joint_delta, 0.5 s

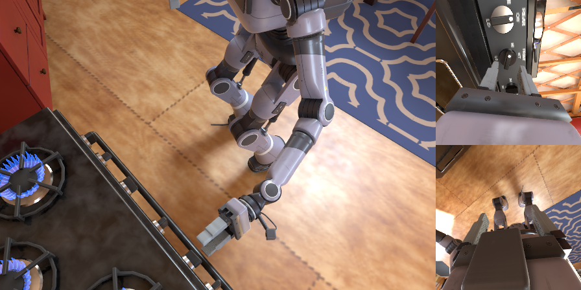R joints 116 9 -89 97 -64 92 -91, 341 8 1027, 0 0 -100, 0 -100 0, 94. L joints -5 36 29 72 143 -14 143, 471 678 826, 94 35 2, 8 -29 95, 42. Torso joints 309. Camera 524 895 1640, -19 -49 -85, -94 35 0

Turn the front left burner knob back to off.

L604512473393468473449460
